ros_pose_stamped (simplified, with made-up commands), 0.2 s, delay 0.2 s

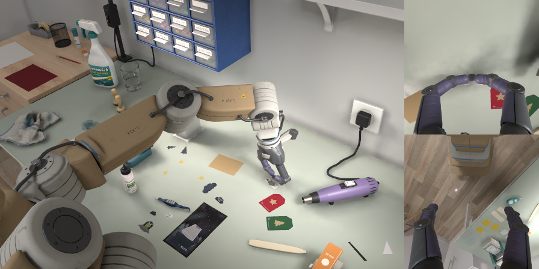R 284 20 263, 0 0 -100, 0 100 0, 126, tips 0 -74 146, 0 74 147. L 431 651 10, 12 10 -99, 62 -78 0, 10, tips 0 14 130, 0 -13 131. Camera 422 -171 831, -17 76 -62, 98 15 -9
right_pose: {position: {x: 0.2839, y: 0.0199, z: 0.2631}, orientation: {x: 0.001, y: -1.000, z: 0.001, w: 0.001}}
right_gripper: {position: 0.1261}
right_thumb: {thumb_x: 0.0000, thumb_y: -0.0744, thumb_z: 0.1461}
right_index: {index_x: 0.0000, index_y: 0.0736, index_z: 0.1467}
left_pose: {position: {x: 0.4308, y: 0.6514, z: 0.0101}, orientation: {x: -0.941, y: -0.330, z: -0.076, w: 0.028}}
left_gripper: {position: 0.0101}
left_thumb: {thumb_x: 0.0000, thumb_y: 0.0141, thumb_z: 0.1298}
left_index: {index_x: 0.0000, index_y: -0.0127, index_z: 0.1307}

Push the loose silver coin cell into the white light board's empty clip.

right_pose: {position: {x: 0.2830, y: 0.0200, z: 0.2633}, orientation: {x: 0.001, y: -1.000, z: 0.001, w: 0.001}}
left_pose: {position: {x: 0.4389, y: 0.6528, z: 0.0020}, orientation: {x: -0.940, y: -0.330, z: -0.079, w: 0.030}}
left_gripper: {position: 0.0000}
left_thumb: {thumb_x: 0.0000, thumb_y: 0.0123, thumb_z: 0.1288}
left_index: {index_x: 0.0000, index_y: -0.0095, index_z: 0.1293}
